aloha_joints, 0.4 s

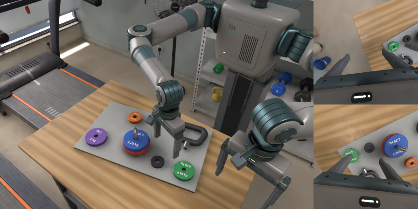R joints 90 7 -93 77 -89 87 -101, 651 48 984, 0 -1 -100, -16 -99 1, 108. L joints 103 45 -94 79 -82 97 -145, 687 356 1117, 0 0 -100, 0 -100 0, 128. Torso joints 746. Base. Camera 1069 415 1698, -52 -52 -67, -72 70 1
[1.802, 0.783, -1.639, 1.387, -1.430, 1.693, -2.532, 1.00, 1.577, 0.117, -1.623, 1.342, -1.560, 1.524, -1.757, 0.84, 0.746, 0.000, 0.000, 0.000]

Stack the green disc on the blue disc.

[1.803, 0.781, -1.639, 1.388, -1.429, 1.693, -2.531, 1.00, 1.490, -0.053, -1.671, 1.215, -1.623, 1.448, -1.707, 0.84, 0.745, 0.000, 0.000, 0.000]
